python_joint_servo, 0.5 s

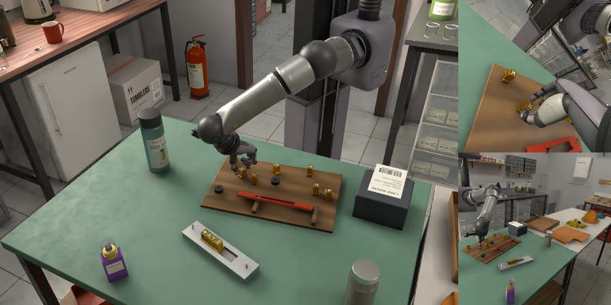R joints 131 51 -84 79 -142 94 -23, 74 -540 41, 0 0 -100, 4 100 0, 15, tips 13 20 105, 13 59 106, 5 36 62, -8 34 55. Torso joints 679. Base. Camera 752 -1101 749, -64 49 -59, 63 77 -5
arm.servo_j([2.291, 0.893, -1.466, 1.382, -2.478, 1.635, -0.398])
arm.gripper.move(0.015)
arm.move_thumb(0.013, 0.020, 0.105)
arm.move_index(0.013, 0.059, 0.106)
arm.move_middle(0.005, 0.036, 0.062)
arm.move_ring(-0.008, 0.034, 0.055)
torso.move(0.679)
base.move(0.000, 0.000, 0.000)

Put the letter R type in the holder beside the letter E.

arm.servo_j([2.286, 0.898, -1.456, 1.379, -2.475, 1.628, -0.393])
arm.gripper.move(0.010)
arm.move_thumb(0.012, 0.025, 0.105)
arm.move_index(0.013, 0.052, 0.106)
